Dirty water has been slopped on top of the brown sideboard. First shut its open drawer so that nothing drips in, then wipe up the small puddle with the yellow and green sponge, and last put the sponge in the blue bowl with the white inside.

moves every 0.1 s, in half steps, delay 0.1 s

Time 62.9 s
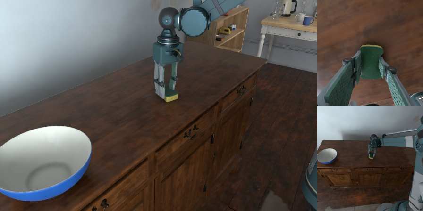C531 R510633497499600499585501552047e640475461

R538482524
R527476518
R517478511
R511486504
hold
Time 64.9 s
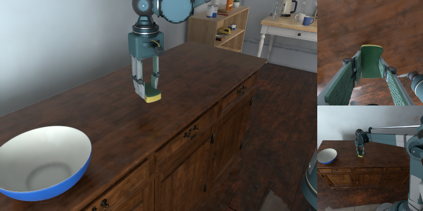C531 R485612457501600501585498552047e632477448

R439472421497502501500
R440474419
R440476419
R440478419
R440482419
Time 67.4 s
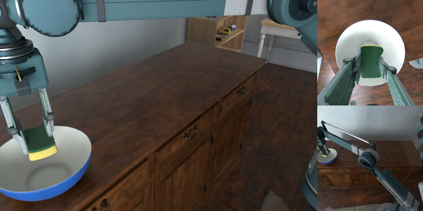C531 R423602371501600500586499552047e579526413

hold
R497500501
hold
R499500502
hold
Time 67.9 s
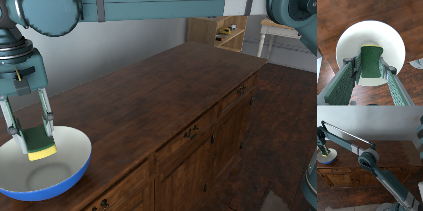C531 R423602371501600500586499552047e579526413

hold
hold
R503510499
R503524499
R503546497
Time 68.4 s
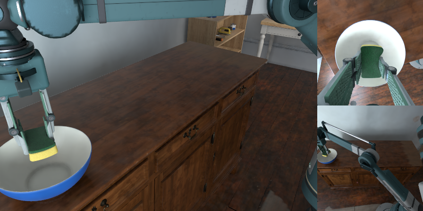C531 R423604371501600500586500552047e579526413

R506566496501500503500
R503578497
R503576499
R500566500
R503550499
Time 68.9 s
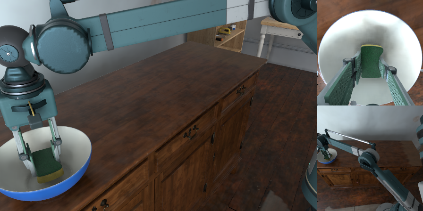C531 R424624371499600500586501552047e579526413

R500536500
R500524500
R500512500
hold
hold
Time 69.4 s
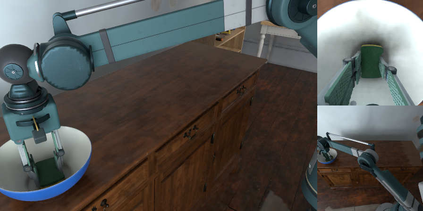C531 R424630371499600500586500552047e578528413

hold
hold
hold
hold
R501500498
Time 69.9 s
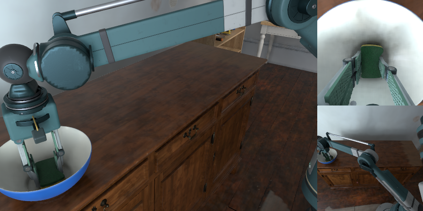C531 R424630371499600500586500552047e578528413

hold
hold
hold
R500500500499500497526
hold
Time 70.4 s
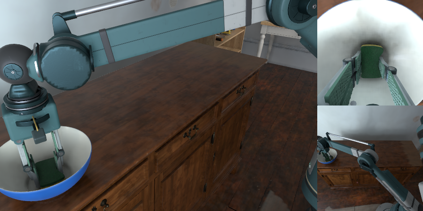C531 R424630370500600500586500552047e578528413

R500490500
R500472500
R500448500
R502426501500500500540
R508408503500500500540
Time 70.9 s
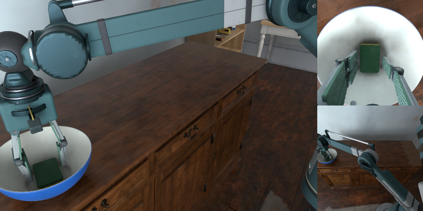C531 R424619371501600500586499552086e579526413

R518400504499500502540
R531400507499500502540
R543406511500500500538
R548422513
R552436515
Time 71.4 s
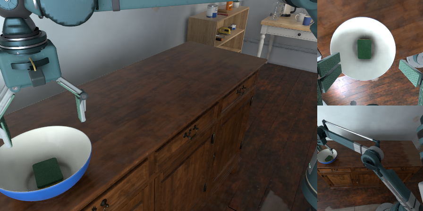C531 R434593373501600500586500552164e589513416

R539458510
R525474507
R510490502
R504496501
hold
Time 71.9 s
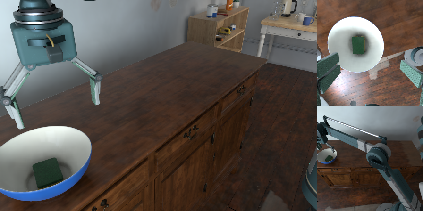C531 R440586375500600500586500552164e595506417

hold
hold
hold
hold
hold
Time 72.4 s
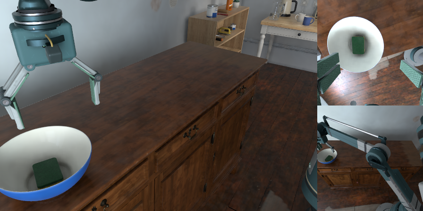C531 R440586375501600500586499552164e595506417

hold
hold
hold
hold
hold
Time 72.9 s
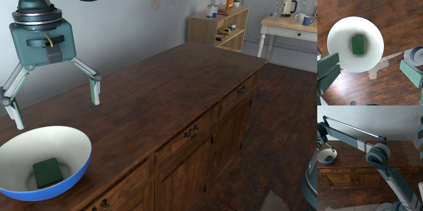C531 R440586375501600500586499552164e595506417

hold
hold
hold
hold
hold
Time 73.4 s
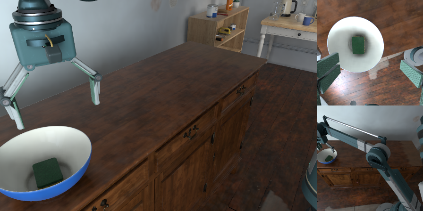C531 R440586375501600500586499552164e595506417

done
